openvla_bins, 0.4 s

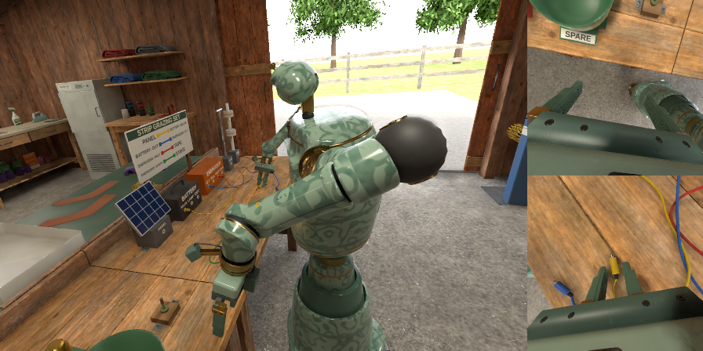R -14 50 1536, -22 98 0, -77 -17 61, 28. L -69 275 572, -14 87 47, 30 -41 86, 110. Base. Camera 669, -9 -91 -40

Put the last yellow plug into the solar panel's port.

128 130 129 128 128 128 0 128 128 128 128 128 128 255 128 128 128
